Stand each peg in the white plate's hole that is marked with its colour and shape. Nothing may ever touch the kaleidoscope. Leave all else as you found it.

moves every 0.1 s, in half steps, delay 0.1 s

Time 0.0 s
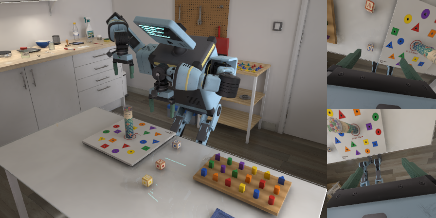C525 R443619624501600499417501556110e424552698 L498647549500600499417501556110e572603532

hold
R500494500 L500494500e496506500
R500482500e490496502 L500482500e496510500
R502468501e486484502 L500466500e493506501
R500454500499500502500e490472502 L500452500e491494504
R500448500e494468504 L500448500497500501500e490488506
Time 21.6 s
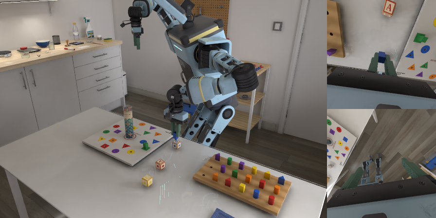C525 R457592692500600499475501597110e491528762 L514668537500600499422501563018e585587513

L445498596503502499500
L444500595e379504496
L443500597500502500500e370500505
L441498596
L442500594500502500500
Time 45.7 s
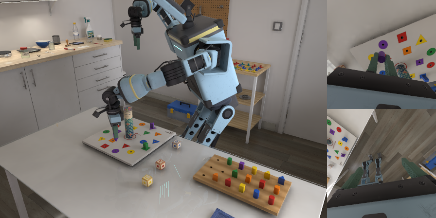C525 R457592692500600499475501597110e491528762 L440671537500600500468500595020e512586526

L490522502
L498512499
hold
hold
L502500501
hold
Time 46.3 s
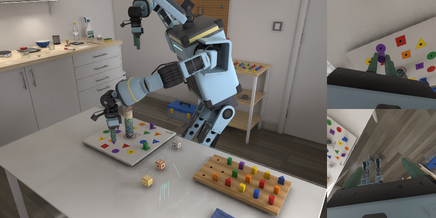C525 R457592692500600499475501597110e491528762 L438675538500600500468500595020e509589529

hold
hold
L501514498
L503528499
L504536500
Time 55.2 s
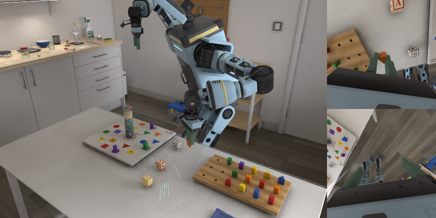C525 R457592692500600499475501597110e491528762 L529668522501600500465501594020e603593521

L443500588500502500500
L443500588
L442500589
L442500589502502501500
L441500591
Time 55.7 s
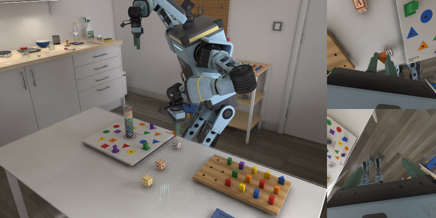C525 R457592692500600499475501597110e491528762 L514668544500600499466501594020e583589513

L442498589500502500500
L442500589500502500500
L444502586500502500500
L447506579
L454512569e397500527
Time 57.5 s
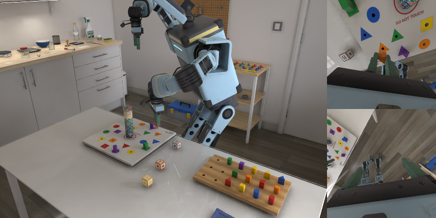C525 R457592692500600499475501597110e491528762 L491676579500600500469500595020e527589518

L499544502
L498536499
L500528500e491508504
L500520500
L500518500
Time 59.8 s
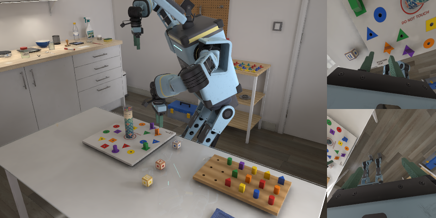C525 R457592692500600499475501597110e491528762 L496673573500600500468500595042e536587514

L577482422501496498500
L581494422
L583500428500496500500
L589502430500496500500
L590502431500496500500
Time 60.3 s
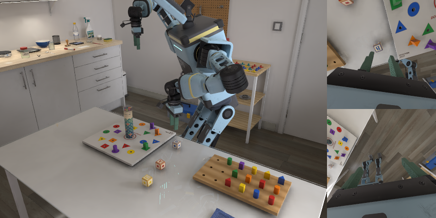C525 R457592692500600499475501597110e491528762 L516667552500600500465500594042e577588512

L590500431500496500500e647516564
L591502434500494500500e631512574
L590502436e611504578
L592500436498496499500e596488577
L592500436498496499500e581486576
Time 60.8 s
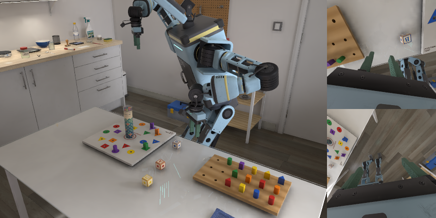C525 R457592692500600499475501597110e490528762 L543667533500600501461499592042e620590534

L593500435500496500500e567482572
L591504434500496500500e552482562
L589506435499496502500e538482553
L579520441498496499500e520470528
L566532448498496499500e504470506
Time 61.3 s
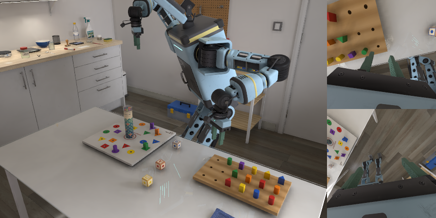C525 R457592692500600499475501597110e491528762 L566668517500600501458499591042e632587547

L546540461e495480493
L529544474e488486483
L513536487
L504526496
L500514500
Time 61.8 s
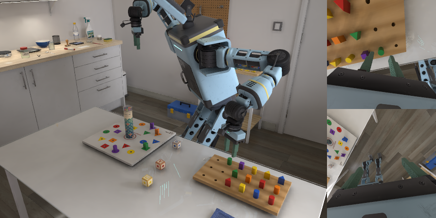C525 R457591692500600499475501597110e491528762 L577677508500600500457500590042e630582546

hold
L500500500
hold
hold
L502514501
L502528501
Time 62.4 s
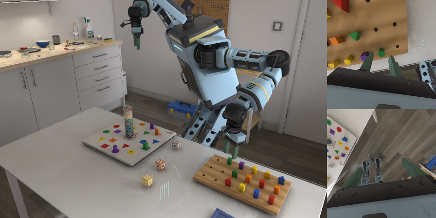C525 R457592692500600499475501597110e491528762 L577679508500600500457500590042e630582545

L500532500
L500530500
L500524500
L502516501
hold
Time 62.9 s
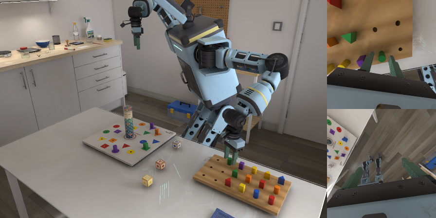C525 R457592692500600499475501597110e491528762 L578687508500600500457500590042e628585542

hold
L498500499500500500460
L500500500500500500460e503506504
L500500500500500500460
L500500500500500500473
hold
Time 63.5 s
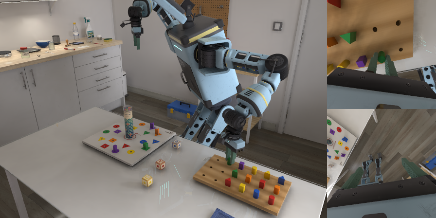C525 R457592692500600499475501597110e491528762 L578688508500600500457500590020e628586543

hold
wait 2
L499480502
L497456501
L485438504500498500500e511478514
L465430507500496500500e504482506
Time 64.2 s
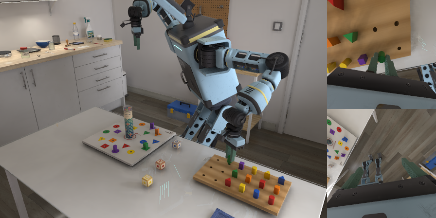C525 R457592692500600499475501597110e491528762 L577681508500600500456500590020e630582545

L437436511500494500500e487490485
L413450513501494498500e469500460
L397470513501492498500e453512443
L391484513502492501500e438520436
L391494513502492501500e428518433
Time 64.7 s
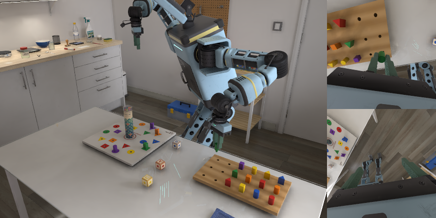C525 R457592692500600499475501597110e491527762 L559668511501600500451501587020e624582537

L389498512500492500500e416518431
L389500512500490500500e411514436
L389500512500490500500e406510442
L389498512500490500500e401508448
L389498512500490500500e394508456
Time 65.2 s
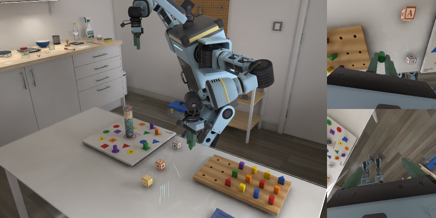C525 R457592692500600499475501597110e491528762 L529668514500600500444500583020e601586520

L391498513499490502500
L391500513499488502500
L388498513500488500500
L390500514500490500500
L389498516500490500500
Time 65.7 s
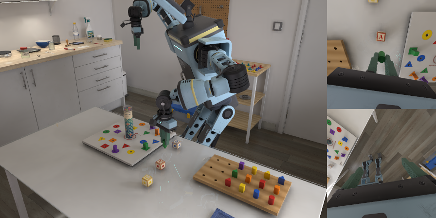C525 R457592692500600499475501597110e491528762 L499668517500600500436500577020e572587511

L390498519499488502500e393496505
L392498520499488502500
L391498522499488502500
L394500525500488500500
L392498529500488500500
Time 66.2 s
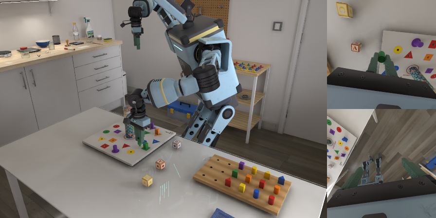C525 R457592692500600499475501597110e491528762 L470668522500600500428500569020e542588513

L394498532500490500500e398504543
L394498537499490502500e401504551
L397498540499490502500e406508558
L400498548499490502500e408512568
L405502556499490502500e411514574
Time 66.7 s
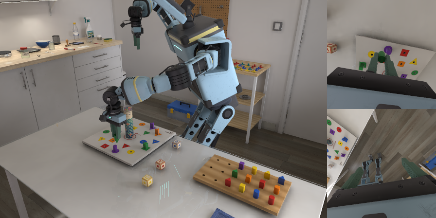C525 R457591692500600499475501597110e491528762 L441668531500600500421500561020e514590525

L410500564499488502500
L420500574500490500500
L429496583500490500500
L449500593499490502500
L464502603499492502500
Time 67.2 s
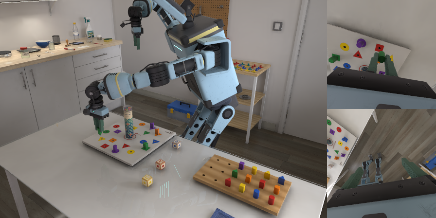C525 R457592692500600499475501597110e491528762 L418668549501600500415500553020e493594548

L480500606500492500500e473494549
L497502608500492500500
L512506597500492500500
L520514586501494498500
L519522565
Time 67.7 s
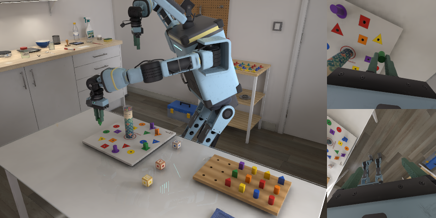C525 R457592692500600499475501597110e491528762 L414669577500600500411500546020e487594559

L516528548500498500500
L510528525
L503522508
L500514500
hold
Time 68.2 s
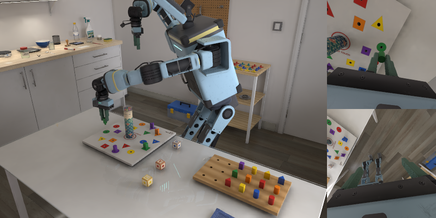C525 R457592692500600499475501597110e491528762 L417675588500600500410500544020e486597561

hold
hold
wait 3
L498522499
L498542499
L500548500e497522519
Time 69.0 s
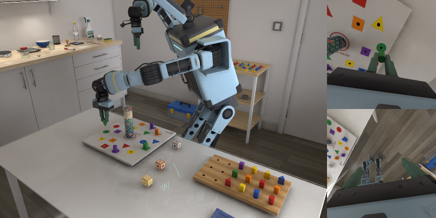C525 R457592692500600499475501597110e491528762 L417677588500600500410500545020e486598562

L498538499e496516516
L498528499
L502524501
L500518500
L499520497
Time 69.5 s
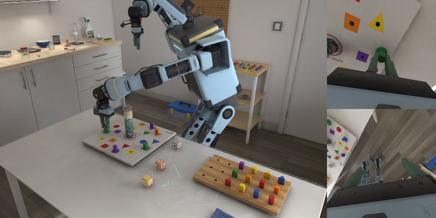C525 R457592692500600499475501597110e491528762 L417686588500600500411500545020e485603566

L498512499
hold
hold
L498502499500500500522
hold
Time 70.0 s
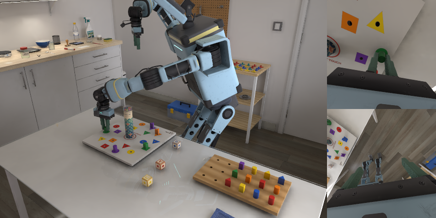C525 R457592692500600499475501597110e491528762 L417689588500600500411500545020e485605567

L500502500
hold
hold
hold
hold
L500478500
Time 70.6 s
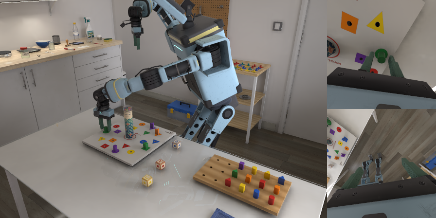C525 R457592692500600499475501597110e491528762 L417689588500600500411500545042e485605567

L501454498
L500432491
L502420483
L500410464e509444460
L502410447500498500500e513444455
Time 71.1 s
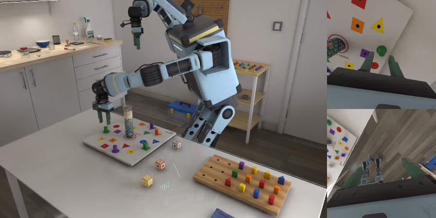C525 R457592692500600499475501597110e491528762 L417676586500600500411500545042e486598560

L507422428500496500500e521454448
L514442413501496498500e529468445
L525466401501496498500e537480440
L536486397500496500500e546488436
L549498402500494500500e555492431
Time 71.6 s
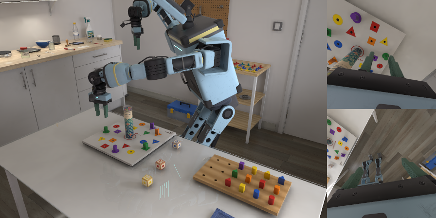C525 R457592692500600499475501597110e491528762 L420658566500600500409500542042e493587546

L562502408500494500500e563494427
L573502416500494500500e572494427
L583500423500494500500e580492430
L589498433501494498500
L596504443501494498500
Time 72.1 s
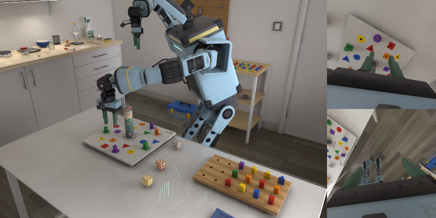C525 R457591692500600499475501597110e491528762 L437657542499600500407499537042e512584527

L599502449500494500500
L603500455500494500500
L606500459501494498500
L605500465501494498500
L607500469499494497500
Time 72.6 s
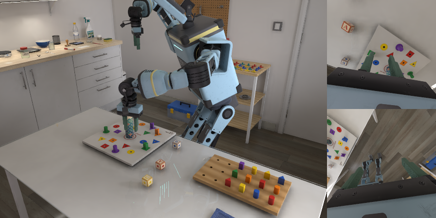C525 R457592692500600499475501597110e491528762 L468658527499600500405499531042e545585512

L609502470499494497500
L608502471500494500500
L607502473500494500500
L609502474501494498500
L609502474501494498500
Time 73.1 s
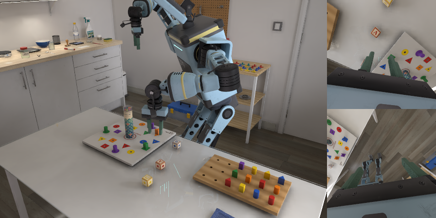C525 R457592692500600499475501597110e491528762 L494657520499600500404499526042e569586510

Re502500501 L609500474501494498500e614514528
L608500471500492500500e613518538
L606502470500494500500e609518546
L609502470501494498500
L606502468501494498500
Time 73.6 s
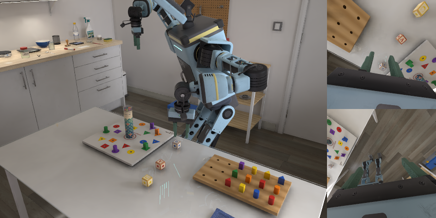C525 R457592692500600499475501597110e491528762 L524657513500600500402500520042e600589519

L605500465500494500500
L605502461500494500500e575502560
L603500455500494500500e566506560
L598502451500494500500e554504554
L596504447500494500500
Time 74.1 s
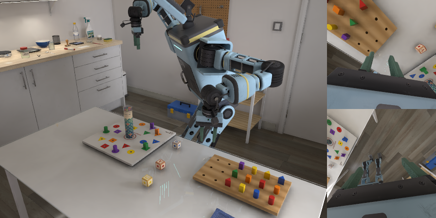C525 R457592692500600499475501597110e491528762 L552657503500600500401500515042e621590535

L589518442
L579538441498496499500
L559558449498496499500e501516503
L540568460498496499500e494522495
L521566475e489522490
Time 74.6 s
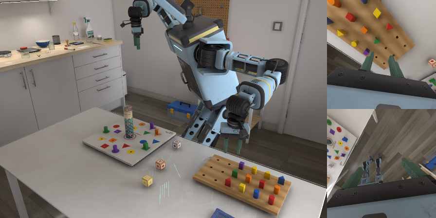C525 R457592692500600499475501597110e491528762 L576667488500600500401500511042e627592541

L511558487e489520490
L503542495
L501528498
L500516500
hold
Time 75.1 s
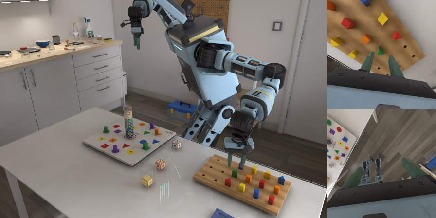C525 R457592692500600499475501597110e491527761 L578679485500600500401500510042e625595540

hold
hold
hold
L502514501500502500500
L502528501500506500500
L500534500
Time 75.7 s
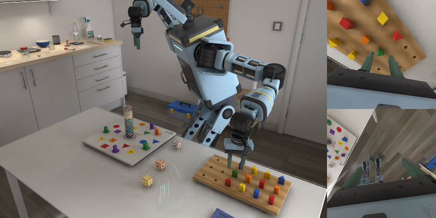C525 R457592692500600499475501597110e491527761 L578680485500600500401500511042e624596539

L498532499
L500524500
L500516500
L500508500
hold
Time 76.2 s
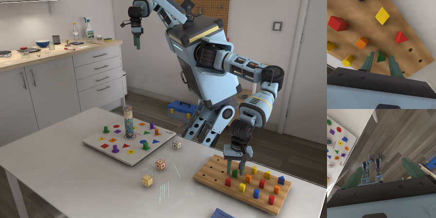C525 R457592692500600499475501597110e491527761 L578688485500600500401500513042e623598538

hold
L500500500500500500460
L500500500500500500460
L500500500500500500464
hold
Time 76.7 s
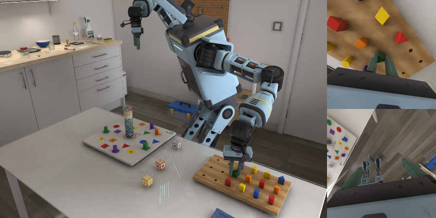C525 R457592692500600499475501597110e491527761 L578688485500600500401500513021e622598538

hold
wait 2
L500480500e504498504
L499458502e511492510
L492440512502502501500e514480512
L477432524502506501500e514476512
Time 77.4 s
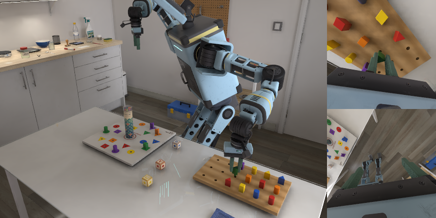C525 R457592692500600499475501597110e491528761 L578682486500600500401500513020e624597539

L459436542501512498500e510476507
L443448556501516498500e504484502
L430466568500518500500e499490497
L425482574500520500500e490498488
L425492574502520501500
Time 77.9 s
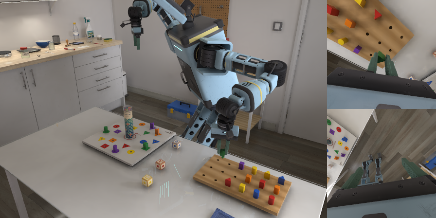C525 R457592692500600499475501597110e491528761 L563669499500600499403500526020e626592540

L423498573502522501500
L423500573500524500500e462502463
L422500575500524500500e456502458
L424500576500524500500e447502454
L425500574500524500500e432498448
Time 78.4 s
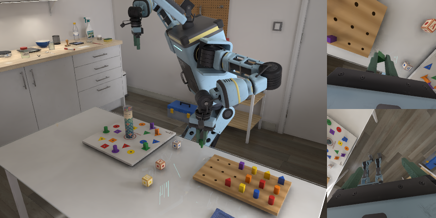C525 R457591692500600499475501597110e491528762 L542668519500600499411500546020e617592532

L423500573503524499500e420498445
L423498573502524501500e409494445
L422498575500524500500e396490448
L424500576500524500500
L423500573500524500500
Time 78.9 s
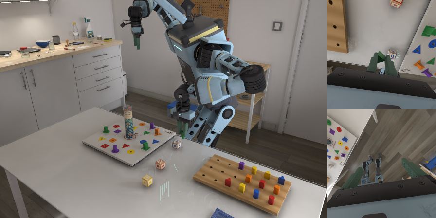C525 R457592692500600499475501597110e491527761 L519668542500600500425500566020e587589514

L423500573500524500500
L423498573500524500500
L423498573502522501500
L423498573502522501500e365484511
L425500574500522500500e367484521
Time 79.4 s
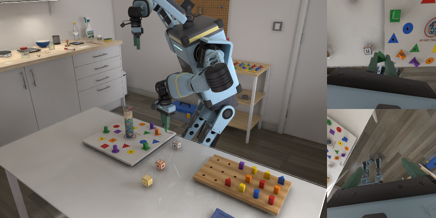C525 R457592692500600499475501597110e491527761 L498668561500600500441500581020e550585511

L422500575500520500500e373488530
L423500573502518501500e384494540
L431504566501516503500
L442512558499514502500
L455520545
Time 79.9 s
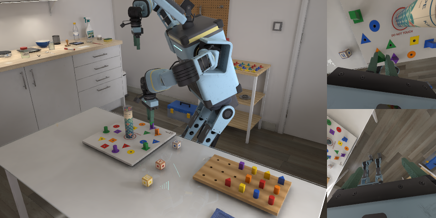C525 R457592692500600499475501597110e491528761 L481669578500600500454500589020e524583519

L466526532
L483528516
L494522504
L500512500
L500504500
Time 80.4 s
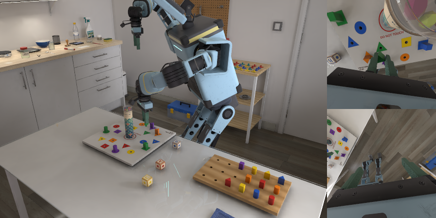C525 R457592692500600499475501597110e491528762 L475675584500600500456500590020e514587525

hold
hold
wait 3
L500520500
L499542502e492518507
L499546502e487518512
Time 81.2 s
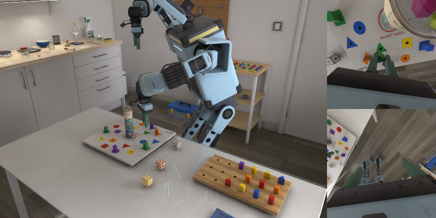C525 R457592692500600499475501597110e491528762 L475678584500600500456500590020e513589526

L497536501
L500528500
L500522500
L500520500
L500520500
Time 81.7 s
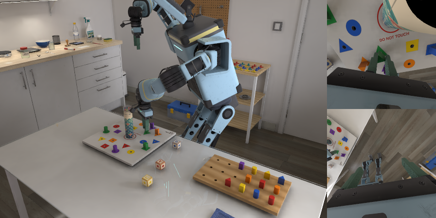C525 R457592692500600499475501597110e491527761 L475687585500600500456500590020e511593528

L500512500
hold
hold
L500502500500500500522
hold
L500502500
